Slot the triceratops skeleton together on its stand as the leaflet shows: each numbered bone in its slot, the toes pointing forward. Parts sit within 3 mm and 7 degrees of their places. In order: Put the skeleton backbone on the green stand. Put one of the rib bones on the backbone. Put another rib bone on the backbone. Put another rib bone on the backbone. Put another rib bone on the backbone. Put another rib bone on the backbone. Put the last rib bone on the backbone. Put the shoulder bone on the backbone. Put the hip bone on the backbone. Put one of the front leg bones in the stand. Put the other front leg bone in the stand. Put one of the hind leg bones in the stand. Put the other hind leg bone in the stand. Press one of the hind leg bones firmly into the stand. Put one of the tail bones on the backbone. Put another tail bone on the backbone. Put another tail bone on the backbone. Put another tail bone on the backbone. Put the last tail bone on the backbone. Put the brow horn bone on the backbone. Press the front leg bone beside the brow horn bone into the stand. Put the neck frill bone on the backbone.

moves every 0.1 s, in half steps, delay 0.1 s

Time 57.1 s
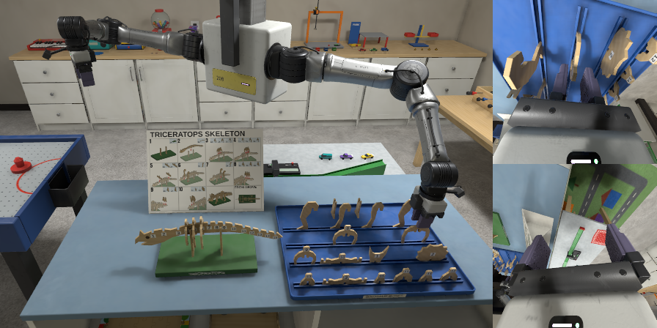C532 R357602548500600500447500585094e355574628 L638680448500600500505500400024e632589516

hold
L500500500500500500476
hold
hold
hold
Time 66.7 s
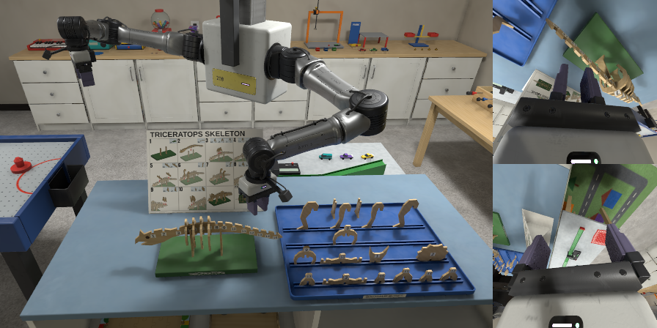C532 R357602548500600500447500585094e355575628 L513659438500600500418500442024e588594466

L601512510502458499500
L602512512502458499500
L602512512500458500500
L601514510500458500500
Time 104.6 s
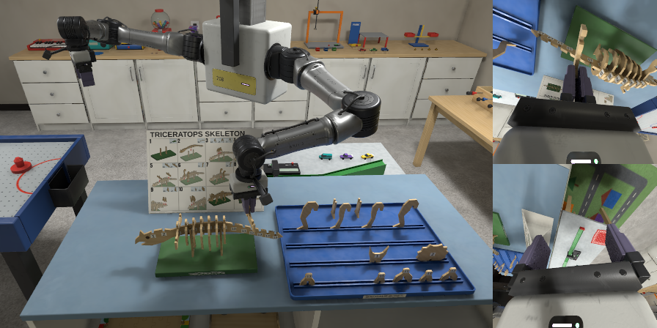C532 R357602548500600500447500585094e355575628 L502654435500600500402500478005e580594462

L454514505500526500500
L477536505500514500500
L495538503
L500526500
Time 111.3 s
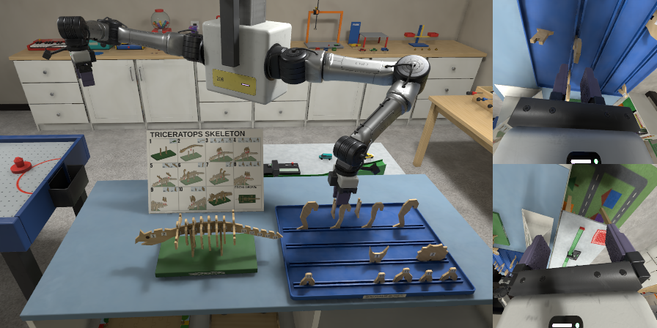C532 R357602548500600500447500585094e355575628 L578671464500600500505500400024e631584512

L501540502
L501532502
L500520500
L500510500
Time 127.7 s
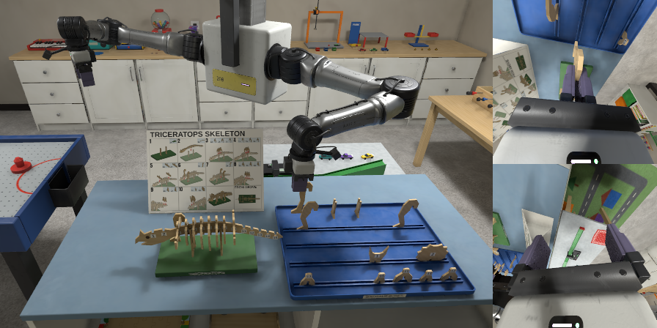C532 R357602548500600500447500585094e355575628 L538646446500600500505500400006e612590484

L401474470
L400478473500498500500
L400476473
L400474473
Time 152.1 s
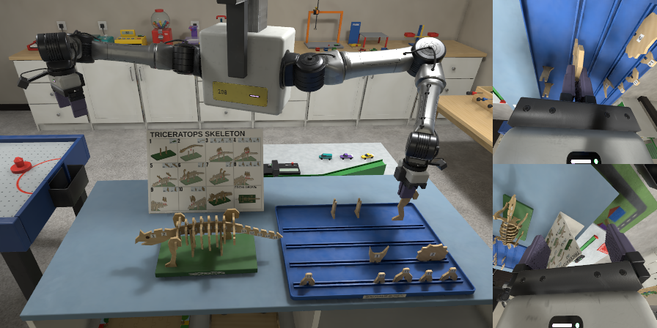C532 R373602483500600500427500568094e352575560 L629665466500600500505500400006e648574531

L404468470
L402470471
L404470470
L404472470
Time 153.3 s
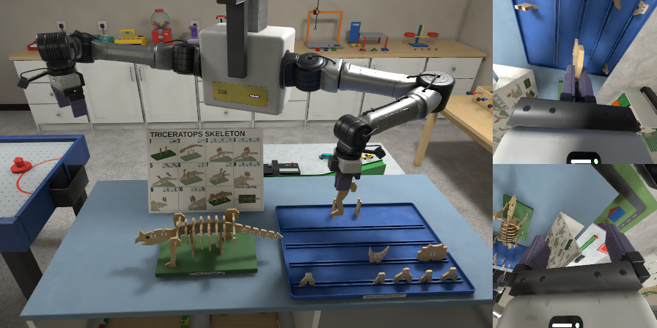C532 R373602483500600500427500568094e352575560 L570646448500600500506500400006e640589492

L404472470
L404470470
L405472472
L405470472
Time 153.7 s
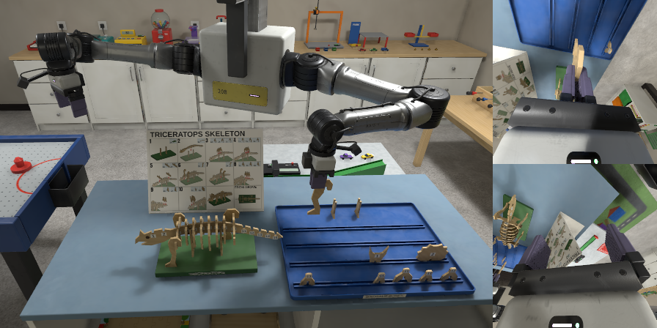C532 R373602483500600500427500568094e352575560 L550639442500600500506500400006e628593473

L405472469
L404472470
L404470470e415494435
L407470471e412490442
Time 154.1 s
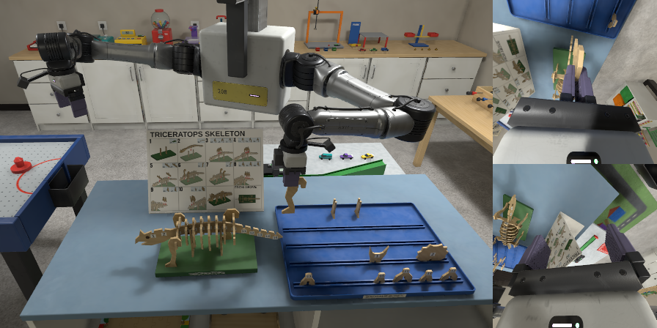C532 R373602483500600500427500568094e352575560 L530633436500600500506500400006e611595456

L409476472500498500500e414492450
L413486474e414498457
L416494475e418496464
L416504475
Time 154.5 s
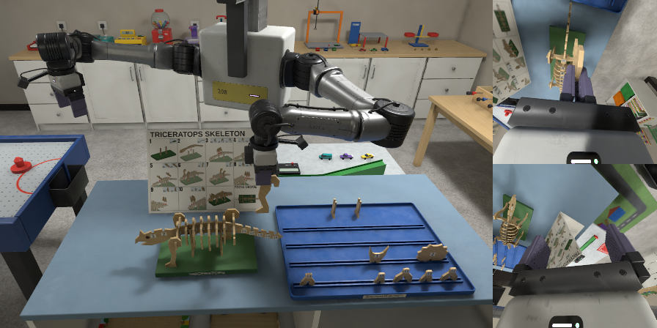C532 R373602483500600500427500568094e352575560 L511629430500600501507500400006e593593446

L419518475
L424532477
L438550480
L450566484
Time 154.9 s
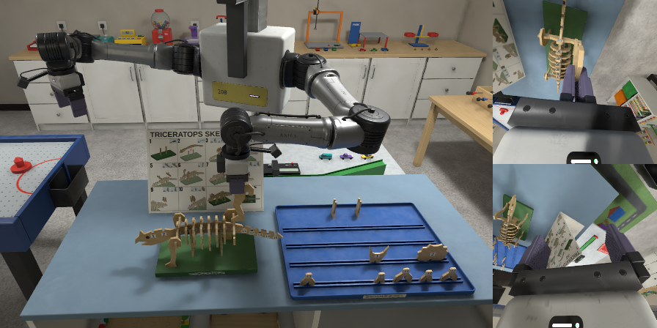C532 R373602483500600500427500568094e352575560 L495634425500600501507501400006e576595440

L464578487
L474584493
L487584494
L494582499
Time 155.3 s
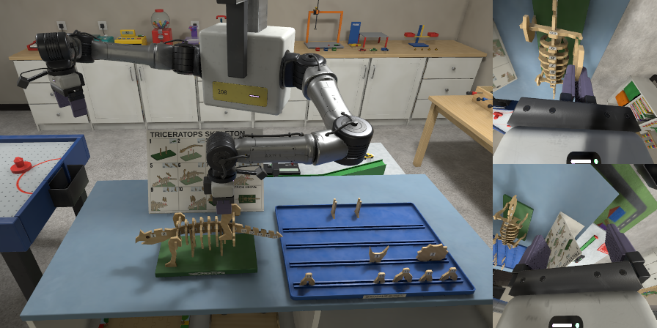C532 R373602483500600500427500568094e352575560 L487649423500600500507500400006e568602439

L500570500
L502556499e499522506
L502538499e499510503
L502524499
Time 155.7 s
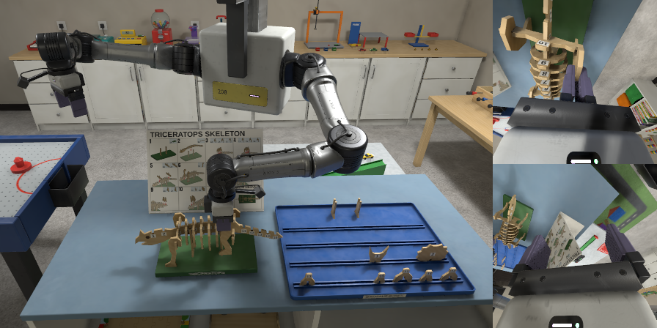C532 R373602483500600500427500568094e352575560 L487663422500600500507500400006e567609441

L501514502
hold
hold
hold
hold
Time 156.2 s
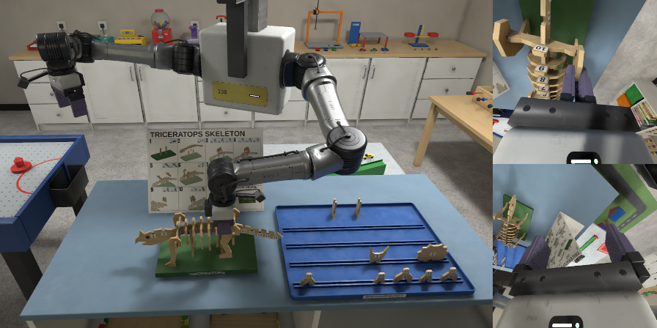C532 R373602483500600500427500568094e352575560 L487665423500600500507500400006e566610441

L500502500
L500506500
L501510502
L501510502
L500510500
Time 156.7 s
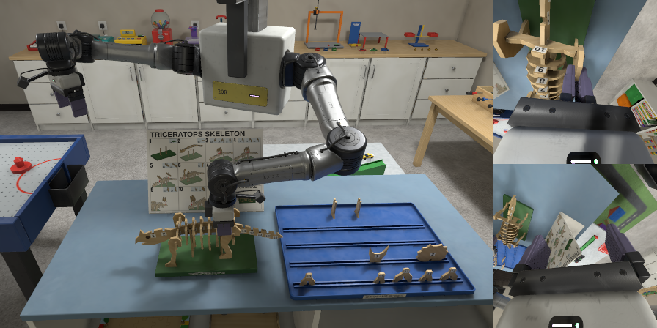C532 R373602483500600500427500568094e352575560 L487666423500600500507500400006e566611441

L500512500
L500512500
L500510500
L500510500
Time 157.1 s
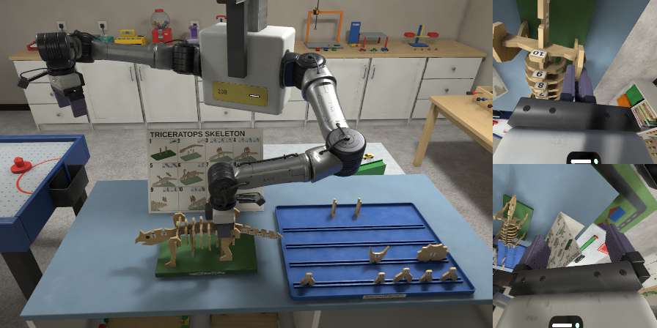C532 R373602483500600500427500568094e352575560 L487669423500600500507500400006e566612442

L500510500
L500512500
L500512500
L499512503
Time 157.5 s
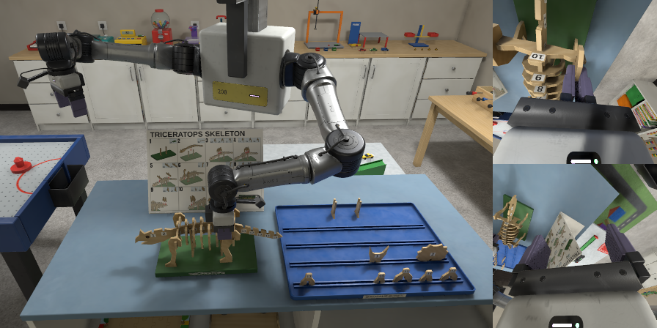C532 R373602483500600500427500568094e352575560 L487671423500600500507500400006e566613442

L499510503
hold
hold
L499506503
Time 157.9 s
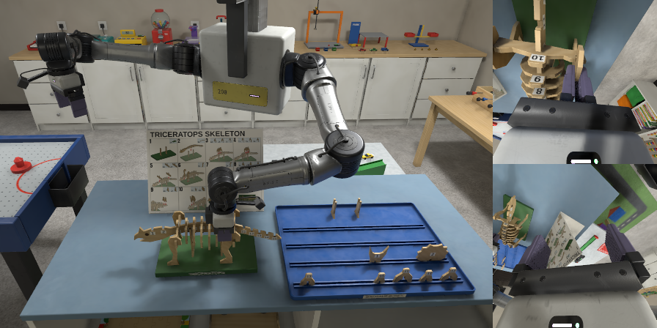C532 R373602483500600500427500568094e352575560 L487672422500600500506500400006e566614442

hold
hold
L499500503
L499494503
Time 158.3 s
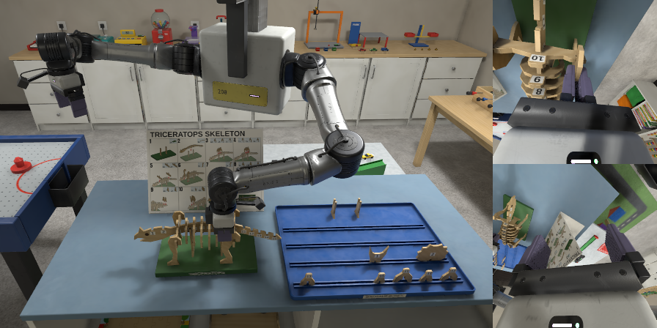C532 R373602483500600500427500568094e352575560 L487672422500600500506500400006e566614442

L499490503
L498490501
hold
hold
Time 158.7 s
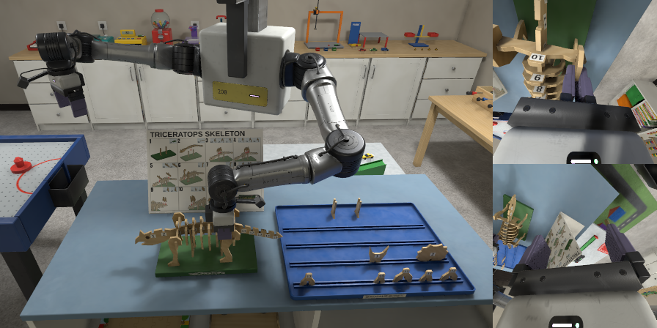C532 R373602483500600500427500568094e352575560 L487670423500600500507500400006e566613442

hold
hold
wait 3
L500502500
L500504500
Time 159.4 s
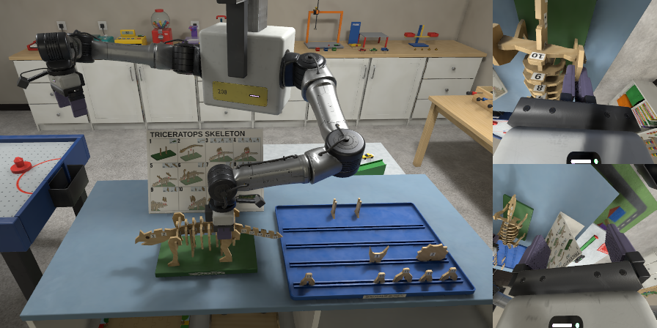C532 R373602483500600500427500568094e352575560 L487670423500600500507500400006e566613442

L500506500
L500506500
hold
hold
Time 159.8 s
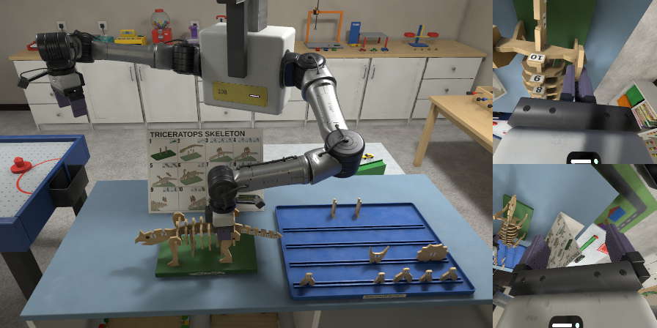C532 R373602483500600500427500568094e352575560 L487671423500600500507500400006e566613442

hold
hold
hold
L499502503
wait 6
L498502501
L498504501
hold
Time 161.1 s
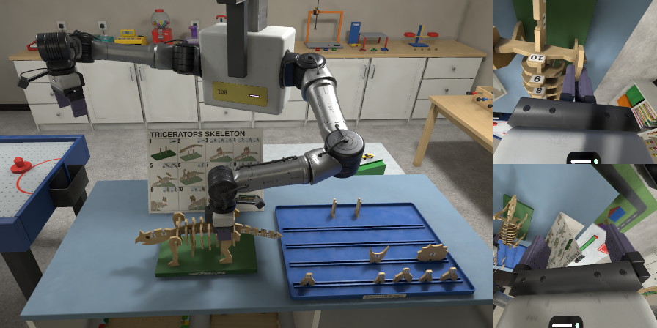C532 R373602483500600500427500568094e352575560 L487671423500600500506500400006e566614442

hold
hold
L501500502
hold
hold
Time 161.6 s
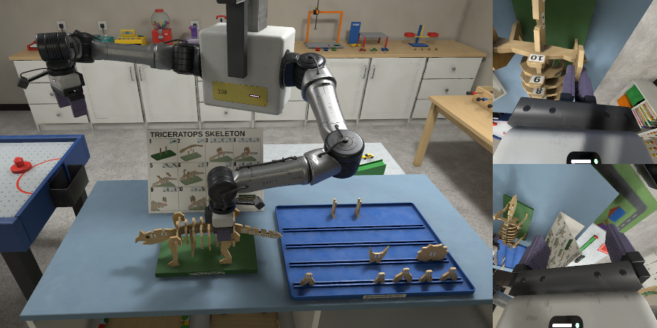C532 R373602483500600500427500568094e352575560 L487671422500600500506500400006e566614442

L501502502
hold
hold
L501500502
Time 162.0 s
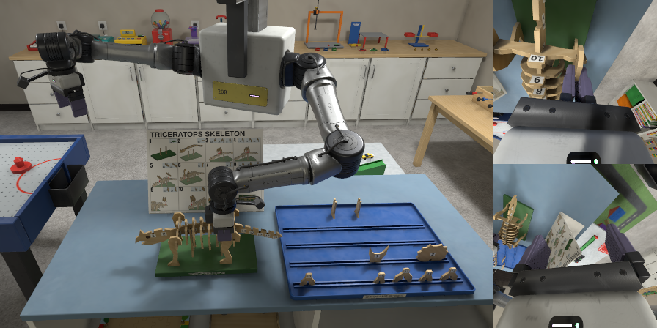C532 R373602483500600500427500568094e352575560 L487671423500600500506500400006e566614442

hold
hold
hold
hold
L500500500
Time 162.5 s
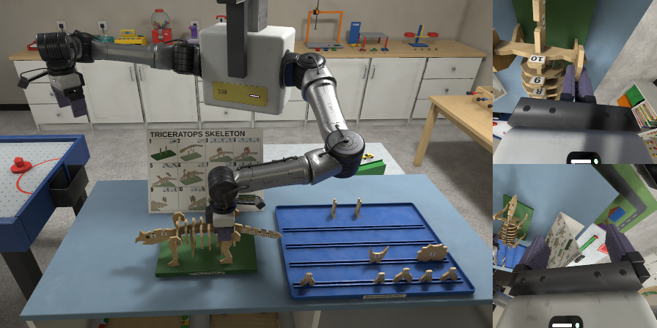C532 R373602483500600500427500568094e352575560 L488671423500600500507500400006e566614442

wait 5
L499500498
hold
hold
hold
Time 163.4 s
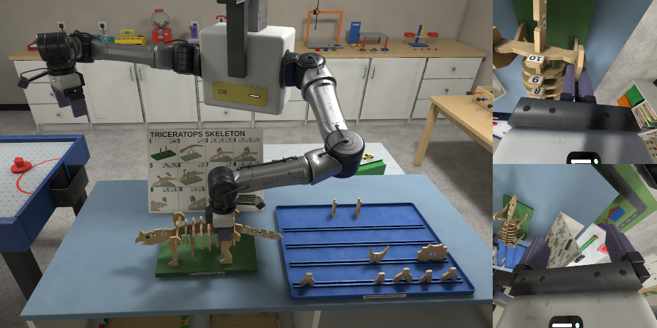C532 R373602483500600500427500568094e352575560 L487671422500600500507500400006e566614442

hold
hold
L501500497
hold
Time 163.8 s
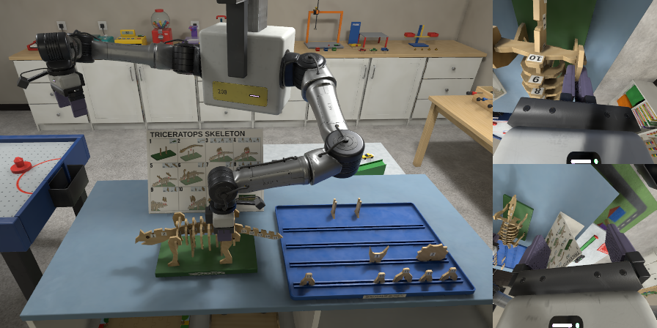C532 R373602483500600500427500568094e352575560 L487671422500600500507500400006e566614442

hold
hold
hold
L500502500
L501504502
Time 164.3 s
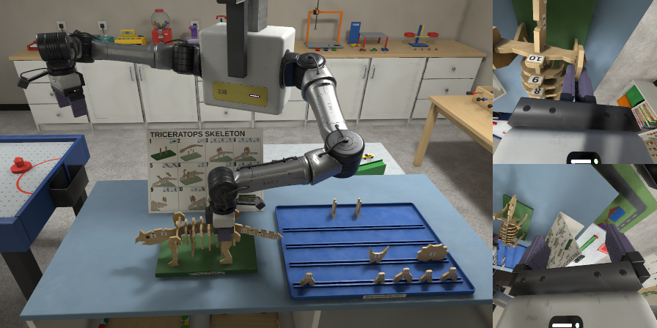C532 R373602483500600500427500568094e352575560 L487671422500600501507501400006e566614442

L501504502
L501504502
L500504500
hold
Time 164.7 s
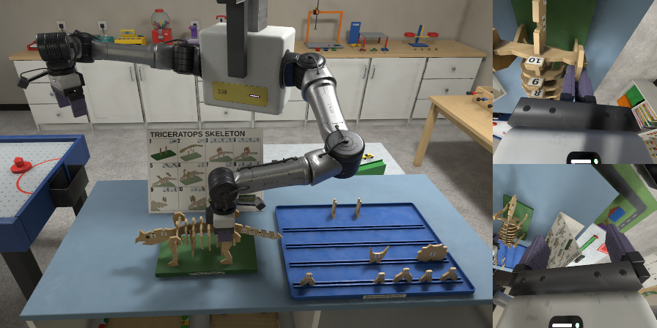C532 R373602483500600500427500568094e352575560 L488672423500600500507500400006e566614442

hold
L498502501500500500510
L498502501500500500507
hold
hold
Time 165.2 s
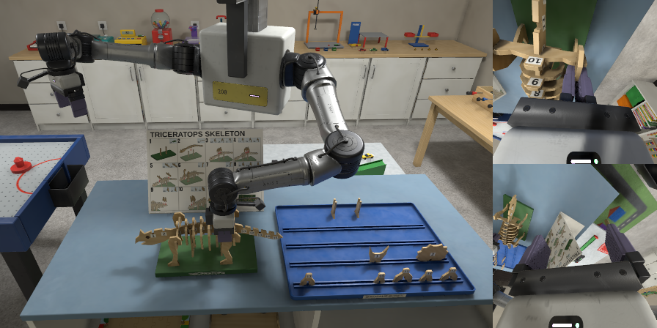C532 R373602483500600500427500568094e352575560 L487672422500600500507500400011e566614442

L500500500
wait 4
L500486500
L500468500
L501448502
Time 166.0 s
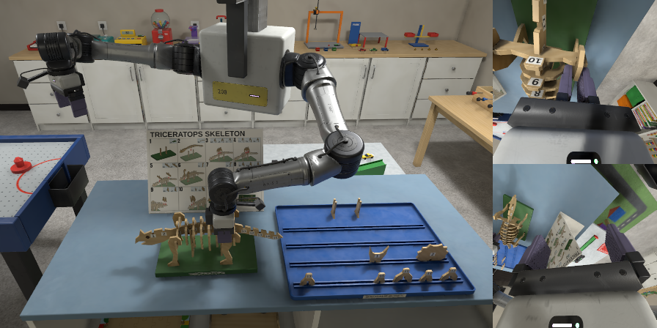C532 R373602483500600500427500568094e352575560 L487672423500600500507500400013e566614442

L500438507500500500504
L498442532
L497452559e510480496
L496472580e506490499
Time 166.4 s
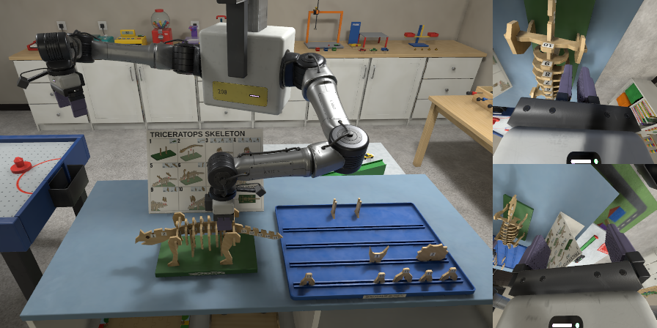C532 R373602483500600500427500568094e352575560 L487660425500600500507500400013e568609441

L496490588500500500500e503500501
L494504581
L496514569
L497528544
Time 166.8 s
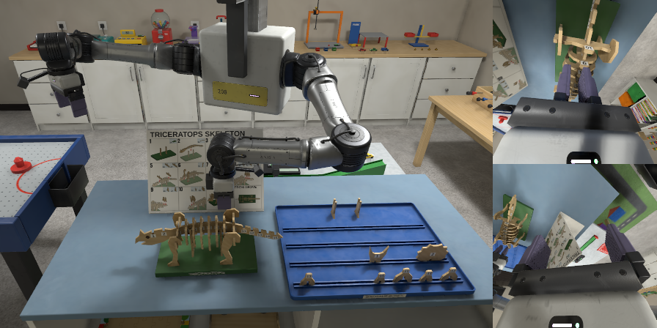C532 R373602483500600500427500568094e352575560 L486657442500600500507500400017e568608441

L499536522
L500530507
L499520503
L499510498
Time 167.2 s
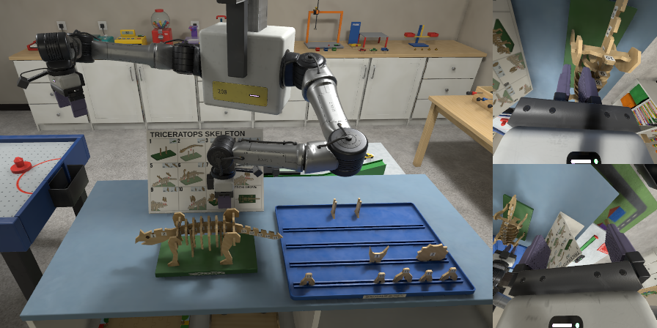C532 R373602483500600500427500568094e352575560 L486663448500600500507500400017e568613442

hold
hold
hold
hold
L500512500
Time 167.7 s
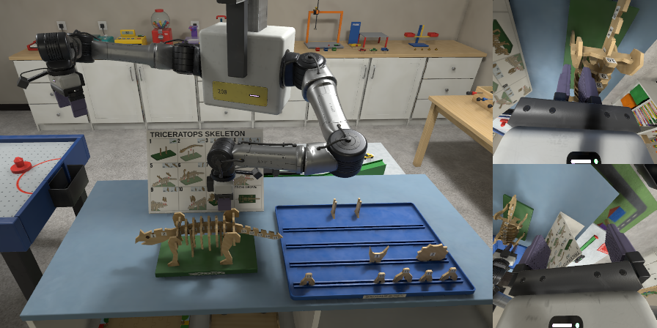C532 R373602483500600500427500568094e352575560 L486664448500600500507500400017e568613442

L500524500
L499534503
L499532503
L500526500
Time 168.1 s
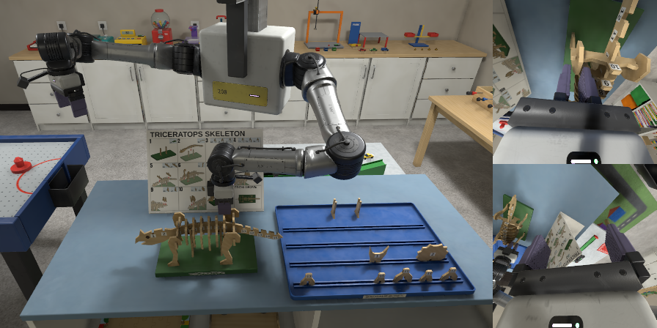C532 R373602483500600500427500568094e352575560 L486669448500600500507500400017e567615443

L499516498
L500508500
L500504500
hold
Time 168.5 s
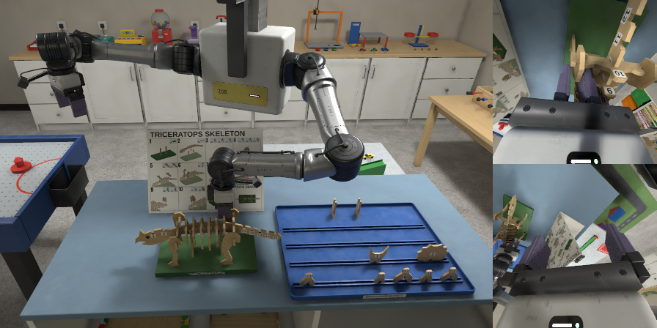C532 R373602483500600500427500568094e352575560 L486672448500600500507500400017e567617443

L500500500500500500483
hold
hold
hold
hold
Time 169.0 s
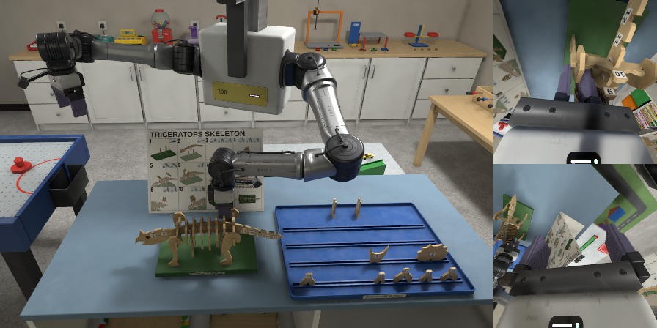C532 R373602483500600500427500568094e352575560 L486672448500600500507500400011e567618443

hold
hold
hold
L500500500500500504500
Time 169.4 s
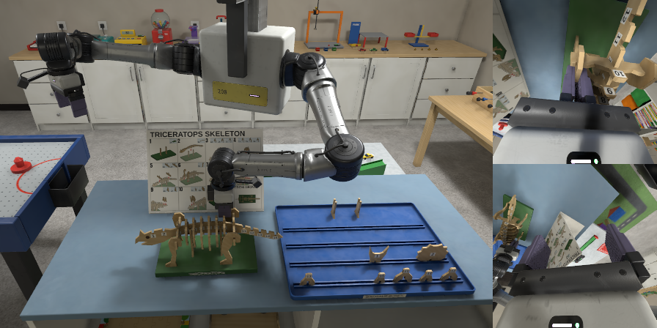C532 R373602483500600500427500568094e352575560 L486672448500600500507500400006e567618443

L500500500499500510500
L500500500499500513500
L500500500500500512500
L500502500
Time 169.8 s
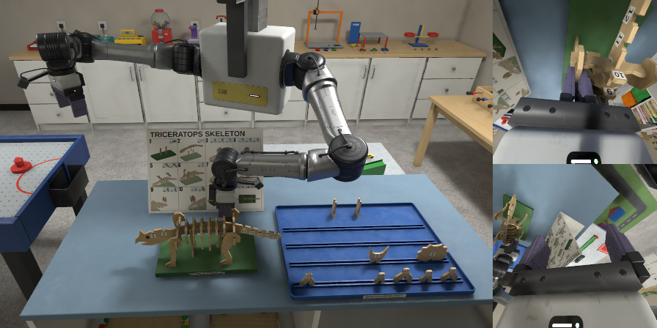C532 R373602483500600500427500568094e352575560 L486672448493600500507500400006e570618444

L500504500499500503500
hold
hold
L498502501500500500510
L498502501500500500507
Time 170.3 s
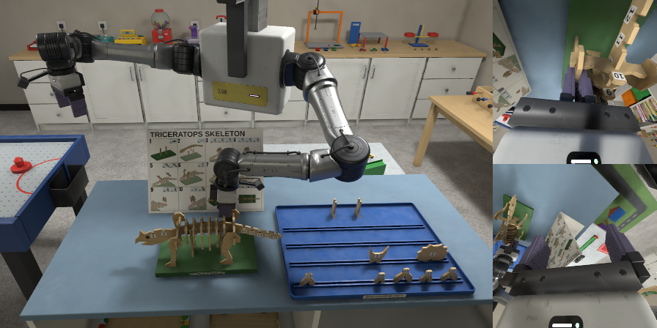C532 R373602483500600500427500568094e352575560 L486672448491600500507500400006e571619444

hold
hold
hold
hold
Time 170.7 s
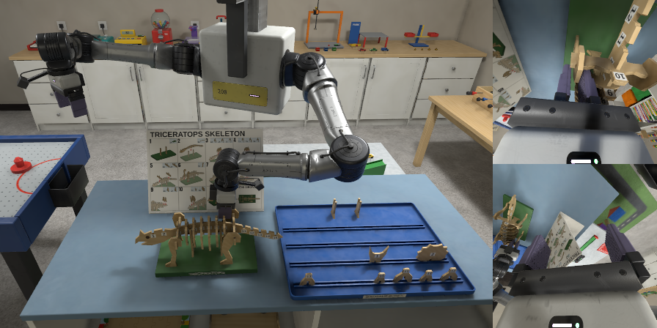C532 R373602483500600500427500568094e352575560 L486673448491600500507500400014e571619445

hold
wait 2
L502482499
L502462499
L508438497e510462489
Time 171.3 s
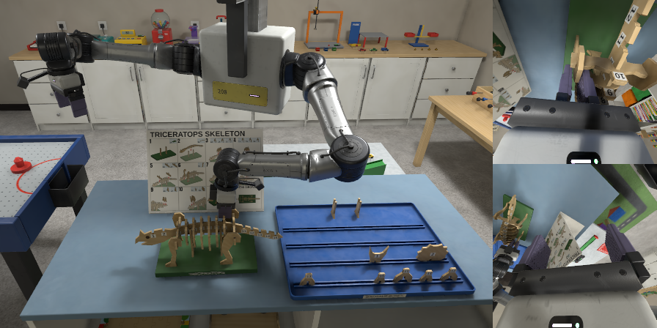C532 R373602483500600500427500568094e352575560 L486672448491600500507500400013e571618444

L520430495500500500511
L553450483
L584482476501500497500
L602504471
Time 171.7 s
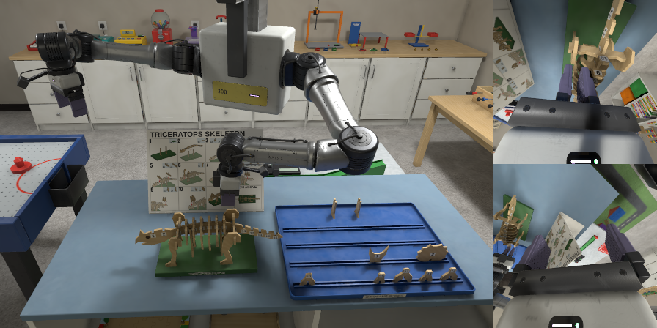C532 R373602483500600500427500568094e352575560 L491659447491600499506500400013e577611443

L603510469
L603514469501500497500
L601514470
L602514471
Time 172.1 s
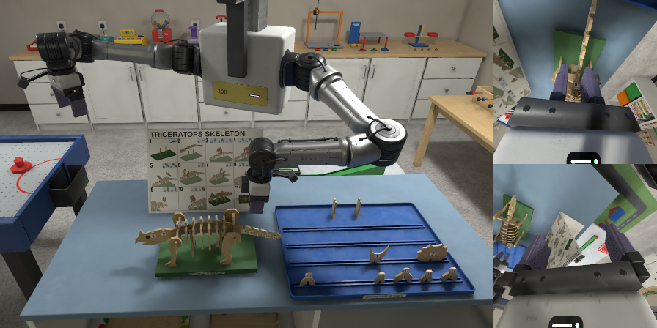C532 R373602483500600500427500568094e352575560 L512661440493600500507500400024e596608450

L604514470501502497500
L604514470e575476548
L601514470e567474548
L601514470499500498500
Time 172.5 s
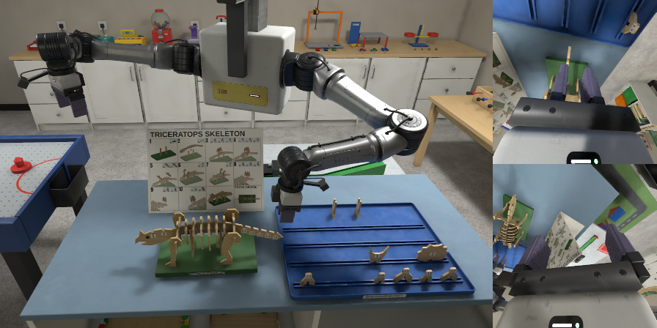C532 R373602483500600500427500568094e352575560 L533664434494600500506500400024e613605459

L601514470
L603514469501500497500
L603514469
L603514469501500497500
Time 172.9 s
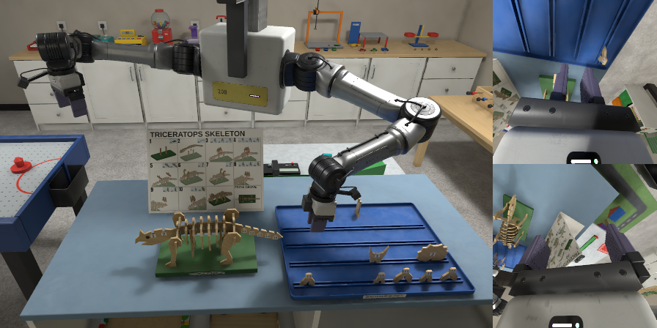C532 R373602483500600500427500568094e352575560 L554667428495600500505500400024e624601469

L604514470
L601514470499500498500
L601514470498500497500
L601514470
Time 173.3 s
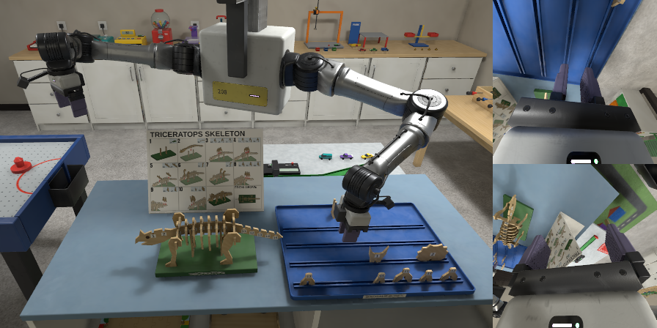C532 R373602483500600500427500568094e352575560 L576670421496600500505501400024e631598477

L601512470
L604512470501500497500
L602514471
L594520472
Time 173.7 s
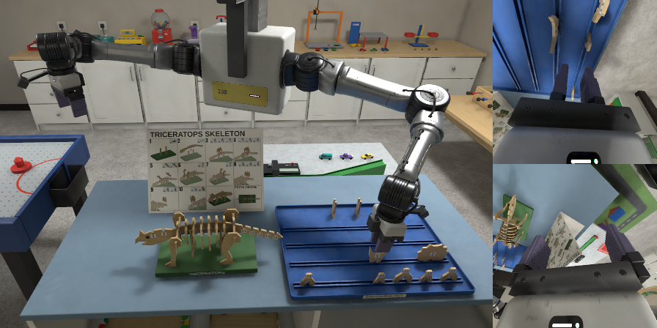C532 R373602483500600500427500568094e352575560 L597672415498600500505500400024e634596482

L580526476499500498500
L552538484e492506486
L525544491
L507538496499500498500
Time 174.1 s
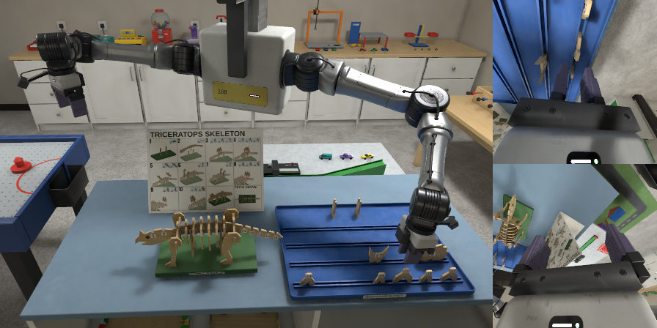C532 R373602483500600500427500568094e352575560 L614678410499600501505501400024e634597481

L501528502
L500514500
hold
L500500500
